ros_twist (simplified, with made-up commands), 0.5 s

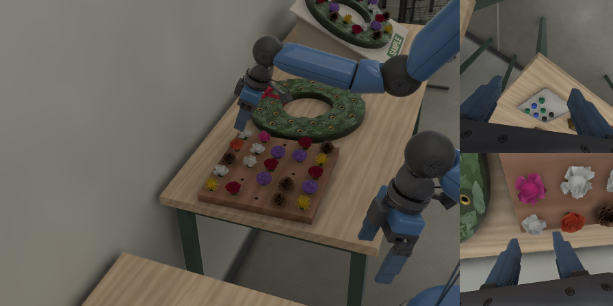R 637 -448 828, 31 -14 -94, 38 92 -1, 47. L 454 137 887, 30 0 -95, 0 100 0, 94. Base. Camera 716 800 1618, -2 -81 -58, -99 8 -7

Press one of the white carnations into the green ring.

right_twist: {linear: {x: 0.005, y: -0.001, z: -0.001}, angular: {x: 0.00, y: 0.00, z: 0.00}}
right_gripper: {position: 0.047}
left_twist: {linear: {x: 0.000, y: 0.000, z: 0.000}, angular: {x: 0.00, y: 0.00, z: 0.00}}
left_gripper: {position: 0.094}
cmd_vel: {linear: {x: 0.000, y: 0.000}, angular: {z: 0.000}}
